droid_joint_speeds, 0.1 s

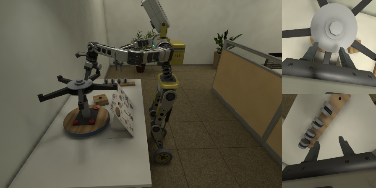R joints 62 58 -76 92 74 -83 -23, 450 -330 213, -3 -3 -100, -83 55 0, 56. L joints 100 47 -94 79 85 -78 -146, 590 293 413, 34 1 -94, 2 -100 -1, 62. Torso joints 477. Base. Camera 256 1263 839, -3 -86 -51, -100 3 1

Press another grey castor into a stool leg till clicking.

[-0.30, 0.48, -0.07, 0.25, 0.02, 0.50, -1.37, 0.49, 0.00, 0.00, 0.00, -0.01, 0.00, 0.00, -0.01, 0.44, 0.000, 0.000, 0.000, 0.00]
